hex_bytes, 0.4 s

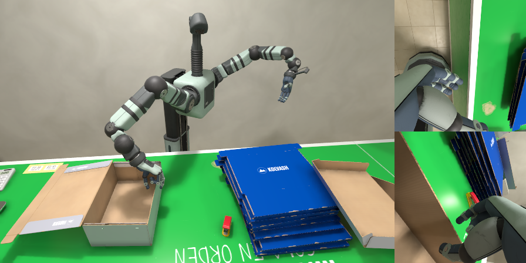R -175 647 647, -1 96 -29, 100 1 2, 24, tips 13 14 104, 13 65 105, 5 36 62, -8 34 55. L 468 498 1177, -56 20 -80, -13 -98 -16, 68, tips 13 1 104, 17 -79 106, 4 -80 105, -11 -80 102. Base. Camera 766, -1 53 85, 100 1 0

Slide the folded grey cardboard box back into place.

8778CB46F8008008008137FE77780080088680080080080080080080080080080080080080027F800800800800800800800800800800800800800800800
